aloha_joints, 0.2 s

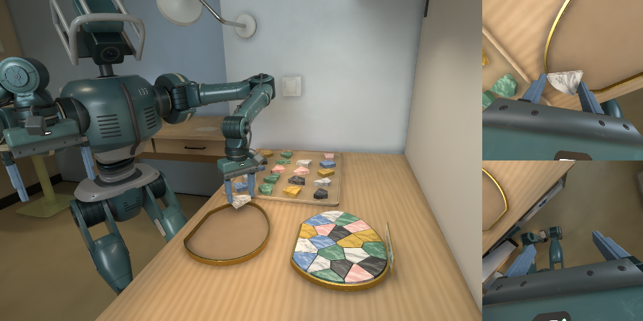R joints 113 66 -89 125 -70 102 -119, 340 -257 229, 0 0 -100, 0 -100 0, 110. L joints 95 43 -106 112 89 -78 51, 415 165 51, 0 1 -100, -30 -95 -1, 61. Torso joints 336. Base. Camera 980 -355 444, -68 64 -35, 70 71 -7
[1.660, 0.754, -1.849, 1.953, 1.550, -1.353, 0.882, 0.55, 1.969, 1.150, -1.559, 2.180, -1.216, 1.781, -2.073, 1.00, 0.336, 0.000, 0.000, 0.000]

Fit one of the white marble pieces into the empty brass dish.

[1.650, 0.758, -1.850, 1.954, 1.546, -1.343, 0.871, 0.52, 1.970, 1.150, -1.559, 2.180, -1.216, 1.781, -2.072, 1.00, 0.336, 0.000, 0.000, 0.000]
